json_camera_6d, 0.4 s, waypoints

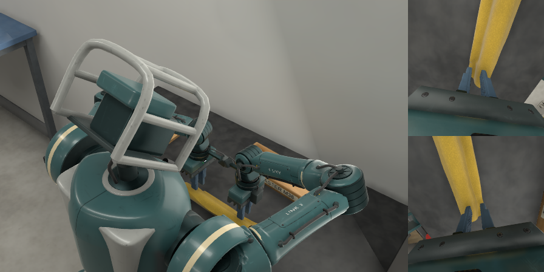R 115 221 1302, -2 77 64, 65 -47 59, 20. L -18 145 1391, -2 77 64, -66 47 -58, 20. Base. Camera 1050, 1 -77 -64
{"right": {"position": [0.115, 0.221, 1.302], "rotation": [-0.756, -0.429, 0.494, 0.654, -0.472, 0.592], "gripper": 0.020}, "left": {"position": [-0.018, 0.145, 1.391], "rotation": [0.749, 0.435, -0.500, -0.662, 0.470, -0.583], "gripper": 0.020}, "base": [0.000, 0.000, 0.000]}

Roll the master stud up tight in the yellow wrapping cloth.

{"right": {"position": [0.115, 0.223, 1.304], "rotation": [-0.756, -0.430, 0.493, 0.654, -0.474, 0.590], "gripper": 0.020}, "left": {"position": [-0.018, 0.148, 1.394], "rotation": [0.750, 0.434, -0.499, -0.662, 0.472, -0.583], "gripper": 0.020}, "base": [0.000, 0.000, 0.000]}
